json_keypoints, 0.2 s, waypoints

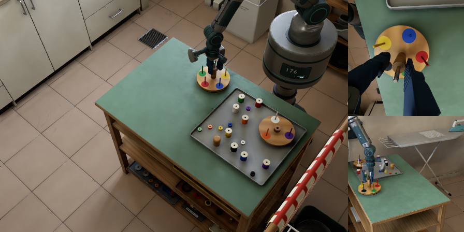R 284 -417 900, -1 1 -100, 70 -71 -1, 38. Base. Camera 1568 -211 2331, -55 -18 -81, -26 96 -4
{"arm": {"points": [285.3, -417.5, 1020.1, 263.7, -396.2, 900.4, 304.7, -437.5, 899.8]}, "base": [0.0, 0.0, 0.000]}

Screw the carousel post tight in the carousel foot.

{"arm": {"points": [289.0, -411.0, 1020.7, 260.7, -401.9, 900.9, 316.3, -419.1, 900.6]}}
